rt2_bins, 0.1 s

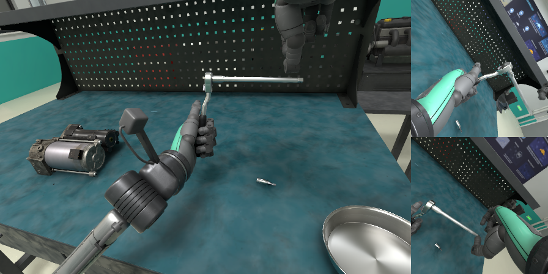R 606 23 1066, 21 -4 -98, 98 9 20, 17, tips 17 24 106, 17 69 108, 7 43 74, -10 39 64, -22 40 59. L 599 122 956, 66 -75 1, -75 -66 9, 0, tips 54 -100 78, 22 -40 59, 6 -39 51, -12 -38 47, -29 -43 54. Head 19 13. Camera 235 30 1156, 80 32 -51, 31 -95 -10

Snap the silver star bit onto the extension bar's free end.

0 129 123 120 129 131 125 217 128 129 128 128 128 128 128 128 128 128 128 128 129 127 129 128 142 129 129 124 129 255 128 128 128 128 128 128 128 128 128 128 128 128 128 128 128 128 128
